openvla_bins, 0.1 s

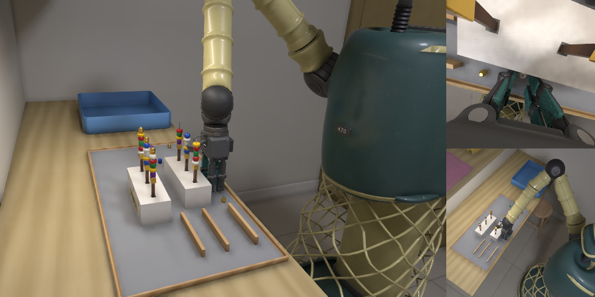R -29 95 1001, -6 92 38, -40 -37 84, 26. Camera 499, 6 -92 -38

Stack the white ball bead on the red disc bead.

128 128 128 128 128 128 60
